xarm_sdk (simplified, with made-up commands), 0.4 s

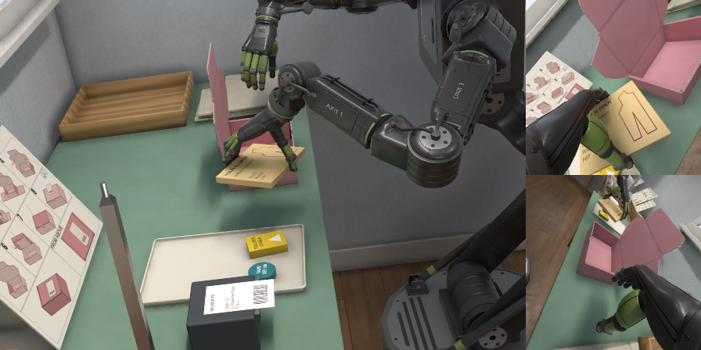R 476 -236 915, 11 3 -99, 34 94 7, 83, tips 15 -2 125, 21 96 126, 4 95 125, -13 96 122, -27 96 106. L 488 229 903, 2 1 -100, -90 44 -1, 96, tips 15 16 120, 21 -117 116, 4 -117 118, -12 -117 115, -28 -113 96. Base. Camera 416 1632 1598, 5 -89 -46, -99 1 -14
right.set_servo_cartesian([476.0, -236.3, 914.7, 176.1, 5.3, 159.5])
right.set_gripper_position(732)
right.move_thumb(15.2, -2.4, 124.6)
right.move_index(21.4, 95.6, 125.7)
right.move_middle(3.7, 94.9, 124.9)
right.move_ring(-12.9, 96.1, 121.7)
right.move_little(-27.5, 96.3, 106.4)
left.set_servo_cartesian([488.2, 229.0, 902.6, -179.2, 0.7, -115.8])
left.set_gripper_position(850)
left.move_thumb(15.0, 15.6, 120.3)
left.move_index(21.2, -116.8, 116.5)
left.move_middle(4.1, -116.9, 117.6)
left.move_ring(-12.2, -116.9, 115.4)
left.move_little(-28.5, -112.5, 96.4)
base.move(0.0, 0.0, 0.0)

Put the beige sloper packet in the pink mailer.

right.set_servo_cartesian([475.9, -236.0, 914.9, 176.1, 5.3, 159.6])
right.move_thumb(15.3, -2.8, 124.5)
right.move_index(21.4, 95.7, 125.7)
right.move_middle(3.7, 94.3, 124.9)
right.move_ring(-12.9, 96.0, 121.7)
right.move_little(-27.3, 96.2, 106.0)
left.set_servo_cartesian([494.3, 323.4, 901.7, -180.2, 0.8, -117.4])
left.move_thumb(13.0, -22.4, 124.3)
left.move_index(19.9, -94.8, 123.1)
left.move_middle(3.9, -105.8, 120.3)
left.move_ring(-11.6, -108.0, 118.4)
left.move_little(-28.5, -112.7, 96.7)
base.move(0.1, 0.0, 0.0)
